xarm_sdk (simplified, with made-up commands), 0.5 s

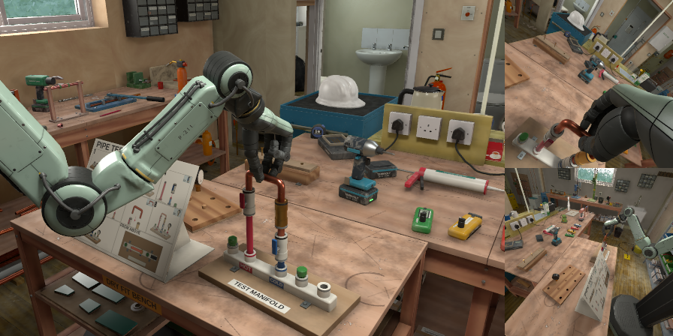R 518 -381 1152, 0 0 -100, 94 -34 0, 9, tips 19 41 148, 30 70 149, 8 70 150, -14 51 68. Base. Camera -325 -675 1516, 87 33 -37, 35 -94 -2
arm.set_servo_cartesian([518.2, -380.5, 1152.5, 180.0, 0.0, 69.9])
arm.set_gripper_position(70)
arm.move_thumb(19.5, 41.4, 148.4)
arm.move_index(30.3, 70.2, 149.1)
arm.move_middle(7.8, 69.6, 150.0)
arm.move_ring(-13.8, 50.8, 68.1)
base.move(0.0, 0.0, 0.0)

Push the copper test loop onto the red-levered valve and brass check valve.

arm.set_servo_cartesian([528.7, -389.9, 1175.0, 180.0, -0.1, 69.8])
arm.set_gripper_position(0)
arm.move_thumb(21.7, 63.5, 140.5)
arm.move_index(28.9, 61.3, 145.7)
arm.move_middle(7.3, 58.2, 144.8)
arm.move_ring(-13.8, 50.8, 68.0)
